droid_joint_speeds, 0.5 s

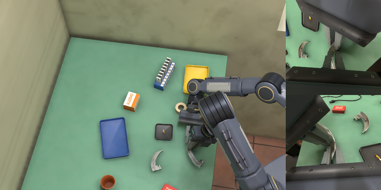R joints -25 95 4 35 29 81 62, 439 234 19, -62 52 -58, 65 76 -3, 11. L joints -11 45 -4 121 -78 45 57, 406 241 32, 13 44 -89, -34 -82 -46, 10. Torso joints 526. Camera -254 717 1807, 47 -20 -86, -47 -88 -5

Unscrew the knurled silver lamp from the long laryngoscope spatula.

[0.00, 0.00, 0.00, 0.00, 0.00, 0.00, 0.00, 1.00, -0.09, 0.11, -0.06, 0.01, -0.14, 0.08, 0.21, 0.91, 0.000]
